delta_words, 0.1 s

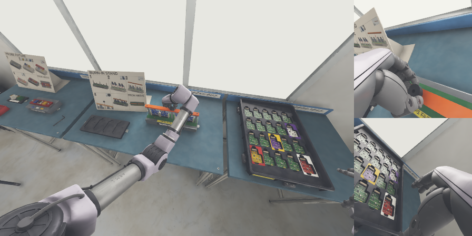R 611 494 53, 34 93 15, 41 -28 87, 96, tips 15 -12 123, 26 105 124, 5 106 125, -16 106 122, -40 102 103. L -34 582 518, 0 100 -1, 64 -1 -77, 19, tips 16 -31 123, 22 -64 125, 5 -65 124, -11 -40 62, -27 -38 56. Base. Camera 744, 0 80 60, 100 0 0

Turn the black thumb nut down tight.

R right 0t500500500 L left 1 away 1 cw 30 close 14t503470488i499517494m500516494r500500497l500500498 B500500500
